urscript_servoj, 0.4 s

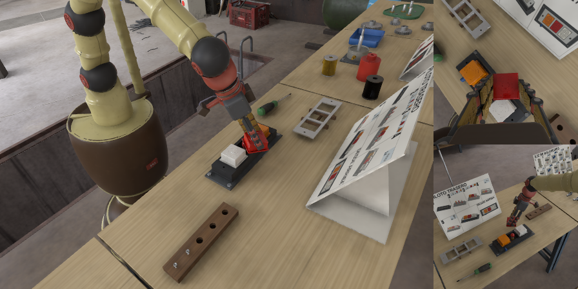R joints 3 17 15 91 26 50 -68, 677 62 125, 20 33 -92, 77 -63 -6, 52. Torso joints 73. Base. Camera 1005 -461 628, -51 56 -65, 78 62 -8
servoj([0.0512, 0.2888, 0.2560, 1.5829, 0.4579, 0.8722, -1.1951])
rq_move(154)
set_torso([0.073])
set_base([0.000, 0.000, 0.0000])

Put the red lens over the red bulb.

servoj([0.0223, 0.3458, 0.2453, 1.5065, 0.4014, 1.1274, -1.6285])
rq_move(173)
set_base([0.000, 0.000, -0.0001])
